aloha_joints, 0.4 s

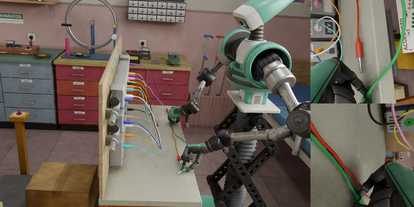R joints 29 34 -78 104 -9 -111 65, 334 -209 833, -17 -66 -73, 97 -24 0, 2, tips 15 35 124, 16 60 126, 7 44 73, -10 40 65, -21 39 58. L joints -32 59 -22 122 -33 -35 27, 332 291 833, 50 47 -73, -69 72 0, 3, tips 15 -32 124, 16 -57 126, 7 -44 72, -9 -40 64, -21 -39 58. Torso joints 376. Base. Camera 561 1454 1590, -6 -93 -36, -100 4 6
[-0.554, 1.023, -0.386, 2.121, -0.583, -0.604, 0.470, 0.03, 0.015, -0.032, 0.124, 0.016, -0.057, 0.126, 0.007, -0.044, 0.072, -0.009, -0.040, 0.064, -0.021, -0.039, 0.058, 0.507, 0.591, -1.369, 1.823, -0.164, -1.944, 1.141, 0.02, 0.015, 0.035, 0.124, 0.016, 0.060, 0.126, 0.007, 0.044, 0.073, -0.010, 0.040, 0.065, -0.021, 0.039, 0.058, 0.376, 0.000, 0.000, 0.000]

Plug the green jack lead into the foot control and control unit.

[-0.563, 1.039, -0.380, 2.138, -0.569, -0.616, 0.468, 0.00, 0.017, -0.049, 0.119, 0.019, -0.040, 0.120, 0.007, -0.044, 0.067, -0.009, -0.040, 0.061, -0.020, -0.040, 0.055, 0.509, 0.597, -1.365, 1.840, -0.161, -1.954, 1.134, 0.00, 0.016, 0.043, 0.122, 0.016, 0.052, 0.124, 0.007, 0.044, 0.069, -0.010, 0.040, 0.060, -0.020, 0.039, 0.054, 0.376, 0.000, 0.000, 0.000]
